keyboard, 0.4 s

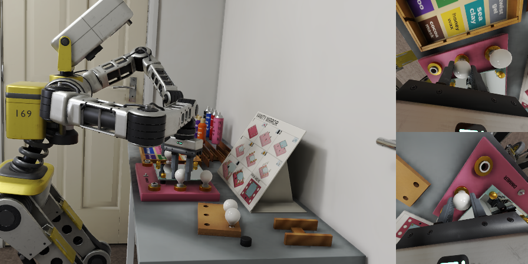R -24 355 1156, 0 100 0, -87 0 49, 37. L -79 354 1414, 0 100 0, 95 0 -30, 37. Base. Camera 430, 2 18 98, 100 -8 0

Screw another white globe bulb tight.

R> e31 x3 L> e42 x3
